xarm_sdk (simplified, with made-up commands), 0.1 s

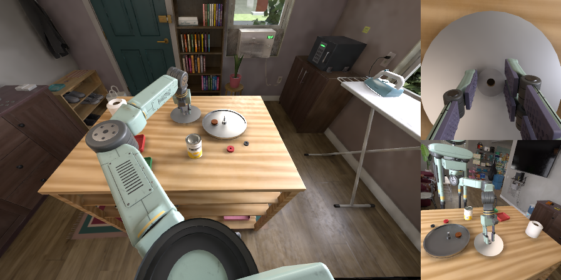R 945 -6 42, 40 -5 -92, -11 -99 0, 31. Base. Camera 235 -15 521, 67 -13 -73, -19 -98 0
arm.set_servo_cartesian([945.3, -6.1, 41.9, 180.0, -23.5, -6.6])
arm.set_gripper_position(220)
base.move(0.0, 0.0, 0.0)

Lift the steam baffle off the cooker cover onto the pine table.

arm.set_servo_cartesian([945.3, -6.1, 30.9, 179.8, -23.8, -6.3])
arm.set_gripper_position(165)
base.move(0.0, 0.2, 0.0)
